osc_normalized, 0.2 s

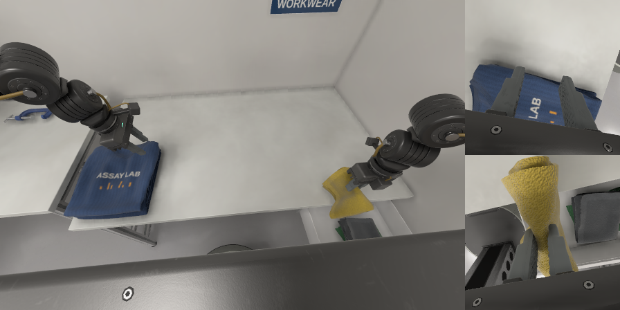R 320 -420 937, 0 1 -100, 1 -100 -1, 13. L 494 261 1012, 14 -26 -96, -99 -1 -14, 41. Base. Head -5 55. Camera 122 -7 1453, 57 -5 -82, -9 -100 0

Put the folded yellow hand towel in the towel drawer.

[-0.185, -0.108, -0.036, 0.000, 0.000, 0.000, 0.88, 0.000, 0.000, 0.000, 0.000, 0.000, 0.000, 0.25, 0.000, 0.000, 0.000, 0.000, 0.000]
